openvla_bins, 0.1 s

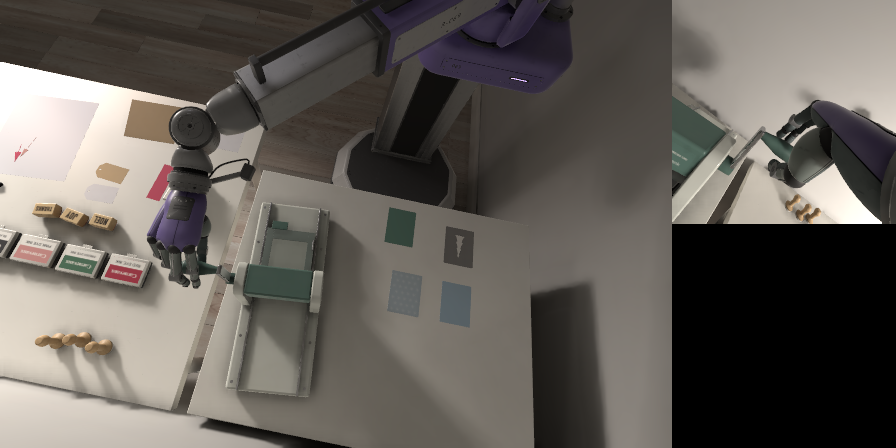R -240 79 553, -12 80 59, -4 59 -80, 34, tips 15 23 122, 24 72 123, 6 72 123, -9 31 78, -18 32 70. Camera 741, 8 -35 -93

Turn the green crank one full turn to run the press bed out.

128 131 130 128 128 128 78 128 130 128 128 127 128 128 127 128 128 128 128 128 128 128
